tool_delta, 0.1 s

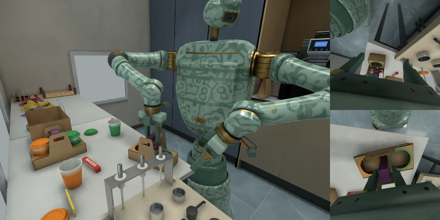R -50 344 641, -1 100 0, 87 1 -49, 39. L 131 338 489, -43 85 31, -59 -1 -80, 110. Base. Camera 456, 0 32 95, 100 -1 0

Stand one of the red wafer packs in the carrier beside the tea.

R501500492 L500500500 B500500500
